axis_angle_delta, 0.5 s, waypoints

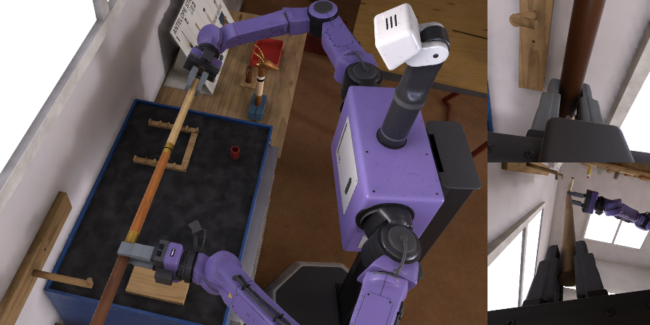R 520 -259 232, 21 98 -1, -90 19 -38, 18. L 629 244 230, 98 -20 -2, 2 0 100, 22. Base. Camera 428 750 1237, -4 -60 -80, -100 -1 6

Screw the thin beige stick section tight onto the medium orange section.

right position: 0.0 0.1 0.0; rotation: 0.21 0.98 -0.01 80.3; gripper: 0.9
left position: -0.1 0.0 0.1; rotation: -0.29 -0.96 -0.01 0.3; gripper: 0.0
base: 0.0 0.0 0.0
